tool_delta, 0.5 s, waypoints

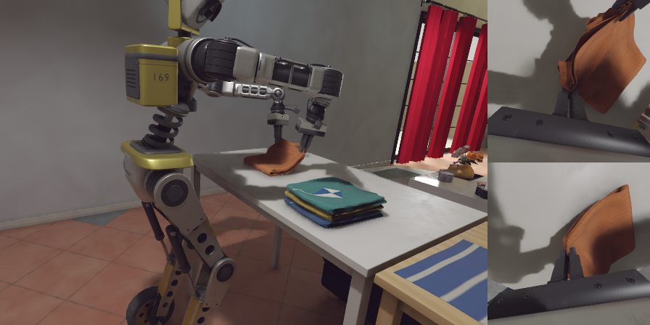R 258 278 1216, -18 97 15, -96 -15 -22, 6. L 171 280 1350, 6 97 -23, -60 -14 -78, 6. Base. Camera 1130, 2 28 96, 100 -6 0

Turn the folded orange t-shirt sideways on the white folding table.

R485571364511490450499 L493578360516511528499 B500500500
